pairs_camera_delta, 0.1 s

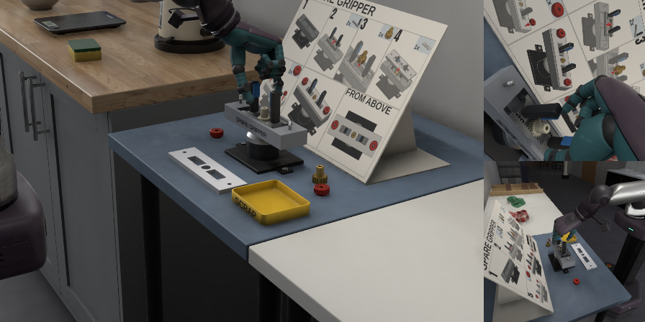R 40 -124 1453, 25 97 7, 77 -24 59, 35, tips 15 12 125, 15 79 126, 6 43 74, -10 40 66, -21 39 60. Base. Camera 577, 1 -92 -39

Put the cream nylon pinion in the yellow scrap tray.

position x=+0 y=+12 z=+6 grip=-5 thumb thumb_x=+0 thumb_y=+4 thumb_z=+0 index index_x=+0 index_y=-5 index_z=+0 middle middle_x=+0 middle_y=+0 middle_z=+0 ring ring_x=+0 ring_y=+0 ring_z=+0 little little_x=+0 little_y=+0 little_z=-1 | base forward=+0 left=+0 turn_left=+0.0
